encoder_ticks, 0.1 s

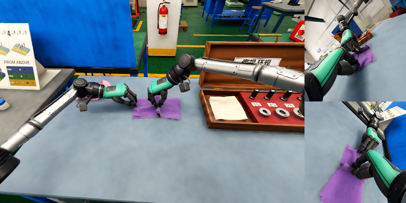R joints 97 21 -104 69 126 -51 -56, 561 19 27, 0 1 -100, 3 100 1, 0, tips 15 36 125, 24 49 125, 6 50 126, -10 43 56, -22 42 51. L joints 49 38 -41 69 122 -66 -83, 568 126 14, 10 -56 -82, -14 81 -57, 0, tips 16 -47 124, 23 -53 125, 6 -50 125, -10 -43 56, -22 -42 51. Torso joints 230. Base. Head 4 36. Camera 148 6 444, 72 6 -70, 7 -100 -1
3155,2291,864,2830,3479,1469,1411,0,15,36,125,24,49,125,6,50,126,-10,43,56,-22,42,51,2610,2483,1584,2837,3441,1301,1098,0,16,-47,124,23,-53,125,6,-50,125,-10,-43,56,-22,-42,51,230,0,0,2048,2094,2457

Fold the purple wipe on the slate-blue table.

3151,2289,865,2826,3478,1470,1409,0,17,56,119,21,41,122,5,43,122,-11,42,56,-21,42,51,2610,2482,1584,2834,3440,1300,1096,0,16,-61,117,21,-45,122,5,-42,121,-10,-43,56,-22,-42,51,230,0,0,2048,2094,2457
